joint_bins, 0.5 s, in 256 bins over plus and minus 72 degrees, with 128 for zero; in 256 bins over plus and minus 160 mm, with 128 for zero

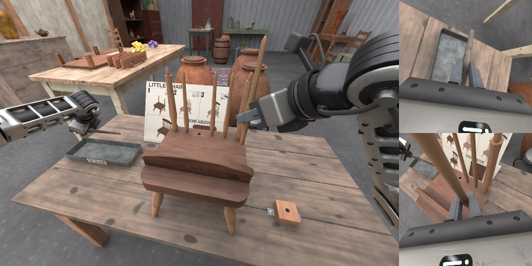R joints 57 29 -31 133 -123 101 33, 423 -73 933, 60 46 -65, 61 -79 0, 15. L joints 80 54 -89 67 -133 74 -66, 578 526 739, 29 57 -77, 95 -7 30, 14. Torso joints 226. Base. Head 5 38. Camera 126 8 1111, 79 7 -62, 9 -100 0

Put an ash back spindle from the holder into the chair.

169 109 82 105 112 134 180 0 128 128 128 128 128 129 128 0 126 128 128 128 128 128
